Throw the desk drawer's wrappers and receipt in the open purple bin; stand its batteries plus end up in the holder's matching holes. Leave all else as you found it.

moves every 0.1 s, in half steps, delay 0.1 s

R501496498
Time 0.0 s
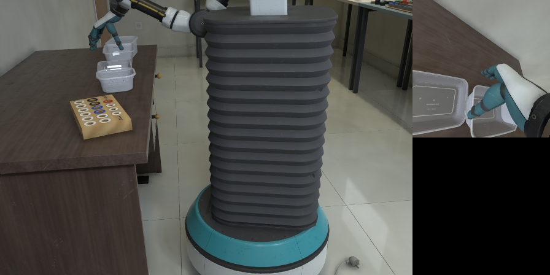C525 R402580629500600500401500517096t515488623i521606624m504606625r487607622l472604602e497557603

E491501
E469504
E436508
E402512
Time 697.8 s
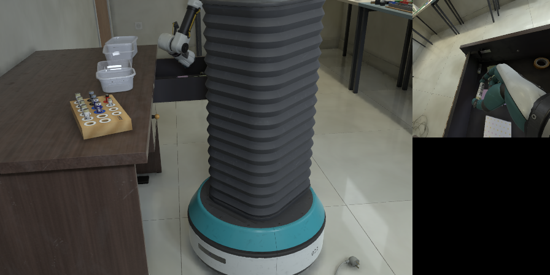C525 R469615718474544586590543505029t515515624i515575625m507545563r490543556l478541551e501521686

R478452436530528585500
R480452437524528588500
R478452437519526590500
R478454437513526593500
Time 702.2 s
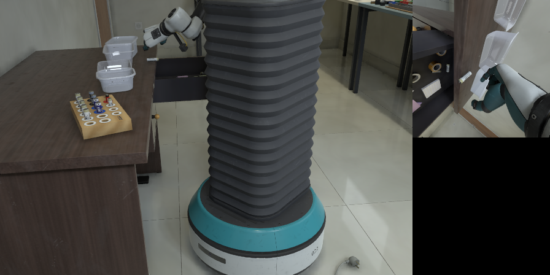C525 R444586665480534592413537467035t515512624i515581625m506544574r490540566l478539558e514521685

R510484508570448455500
R510486508572448455500
R510488508574452454500
R510490508575454453500
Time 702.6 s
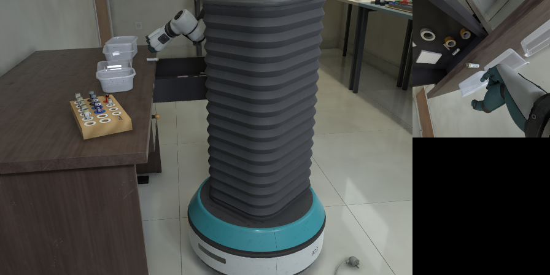C525 R445582666453501588442575468035t515512624i515581625m506544574r490540566l478539560e521522684

R510492507577456452500
R510496508577456452500
R510502507577458452500
R510506507578460449500
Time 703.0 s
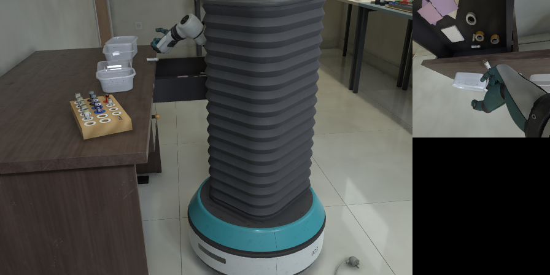C525 R446580668426480565475597501035t515512624i515581625m506544574r490540566l478539560e526522682

R508510503580460449500
R508514503580460449500
R507518501581462451500
R506520499579462451500
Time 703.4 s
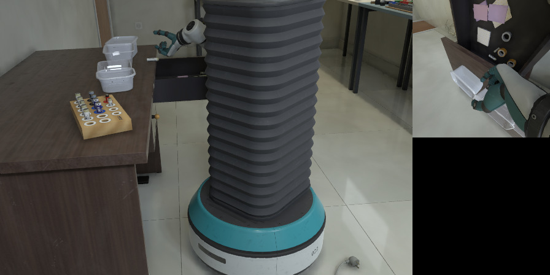C525 R447584667405485527503584555035t515512624i515581625m506544574r490540566l478539560e530523681

R505522498581464451500
R507524497581464451500
R506524493580464453500
R504524494573466458500
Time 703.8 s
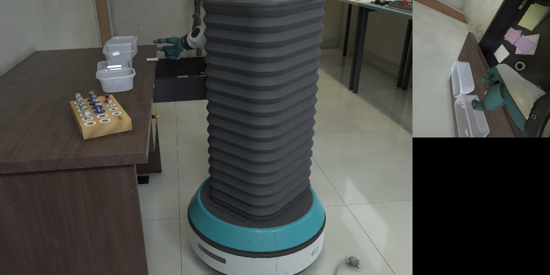C525 R447589666400506504506548588035t515512624i515581625m506544574r490540566l478539560e533524679

R503522492563472465500
R504518494553478472500
R502512495538484478500
R501506497527488486500
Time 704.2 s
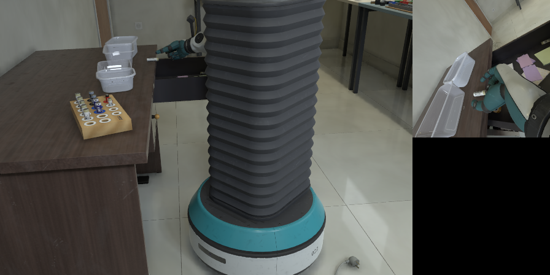C525 R448595665405529493496509600035t515512624i515581625m506544574r490540566l478539560e533525679

R500502496515494493500
hold
hold
hold
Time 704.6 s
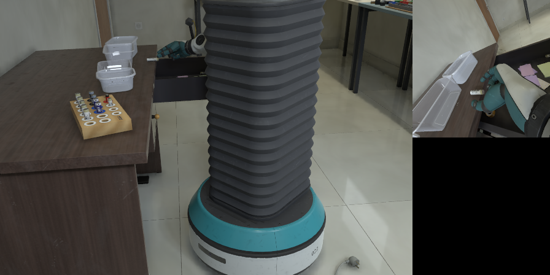C525 R448596665406534493492500600035t515512624i515581625m506544574r490540566l478539560e533525678

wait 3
R494500501500496500500t500512500i500488500
R488506503500492500500
R485510507499490498500t500511500i500488500
R487514506497490499500t500503500i500496500
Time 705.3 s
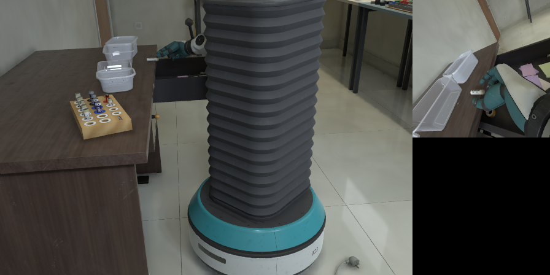C525 R447597666407534489488500599018t515523624i515569625m506544574r490540566l478539560e531525679

R488516503t500502500i500497500
R492518501t500503500
R495514498t500502500i500497500l501500500
R499512498t500506499i500493499m500500498r500500498l501500498
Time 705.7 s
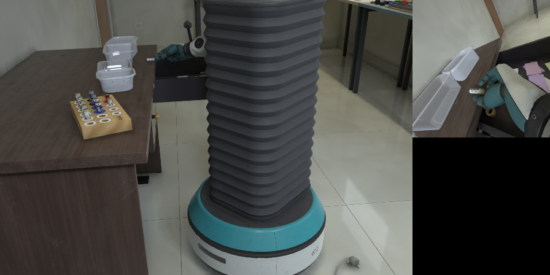C525 R445601666407534486485501599014t515526624i516566625m506544574r490540566l478539560e529526679

Rt500502500i500498500m501500500r500500501l501500500
Ri500502500m500500501r500500501
Rt499499500i499503500l500500501
Rt499498500i499503500
